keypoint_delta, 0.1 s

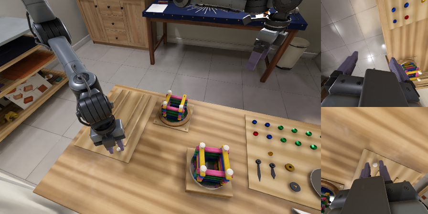R -178 501 238, 2 100 -7, -96 0 -29, 28. L 365 336 514, 0 100 0, -71 0 -70, 94. Base. Camera 556, -3 76 65, 100 3 0

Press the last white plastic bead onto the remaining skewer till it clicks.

R502500493496500517496500517 L500500501499501499499501499 B500500500
